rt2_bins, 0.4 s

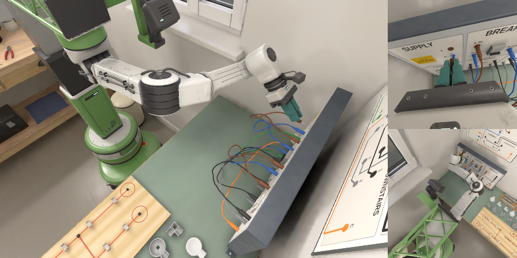R 976 312 1171, 77 -1 -64, -1 -100 0, 10. Base. Camera 994 -226 1691, -39 43 -81, 76 65 -2

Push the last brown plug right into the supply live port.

0 138 128 128 128 128 128 255 128 128 128
